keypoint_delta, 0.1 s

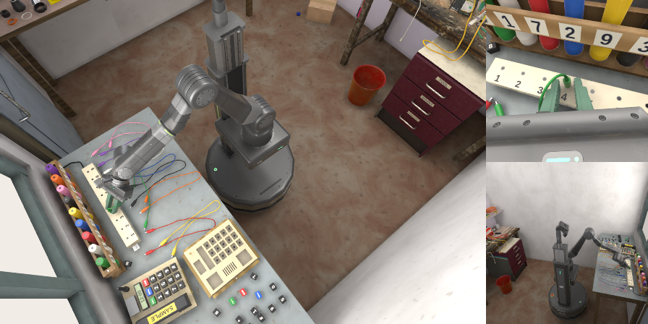R -519 1102 312, -39 69 -60, -84 0 54, 21. Base. Camera 1155, -2 91 41, 100 2 0

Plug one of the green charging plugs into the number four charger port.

R501499502500499499500500499 B500500500
